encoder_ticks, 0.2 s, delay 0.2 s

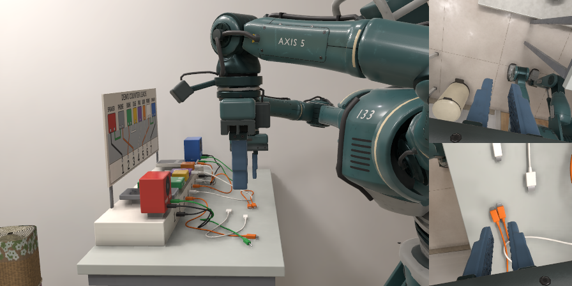R joints 90 78 -80 120 97 -97 -52, 366 -335 104, 0 4 -100, 100 8 0, 20. L joints -24 116 47 111 120 -99 39, 364 330 242, 0 0 -100, 0 -100 0, 22. Torso joints 367. Base. Camera 336 993 392, 10 -99 -14, -100 -9 -3
3067,2936,1141,3415,3147,943,1457,20,1777,3370,2578,3309,3410,924,2490,22,367,0,0,2048

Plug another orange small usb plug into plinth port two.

3000,2957,1118,3412,3146,1062,1485,20,1777,3370,2578,3309,3411,924,2490,22,367,0,0,2048
